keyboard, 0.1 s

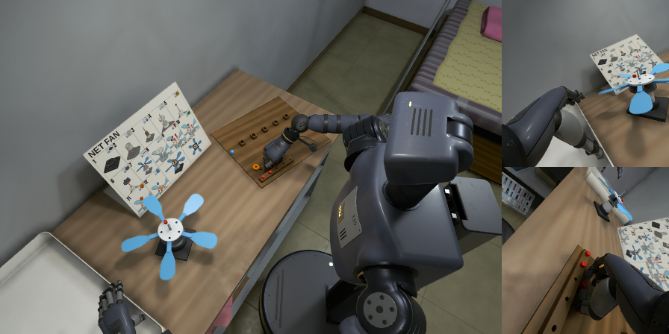R 142 1065 752, -11 99 9, -76 -3 -65, 12, tips 17 27 106, 17 66 108, 6 43 74, -10 40 66, -22 39 60. L -292 937 182, -10 82 56, 60 50 -62, 96, tips 15 12 123, 21 -106 124, 4 -106 125, -13 -107 122, -28 -104 102. Base. Camera 1088, 4 82 57, 100 -5 0

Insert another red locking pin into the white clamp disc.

R> f2
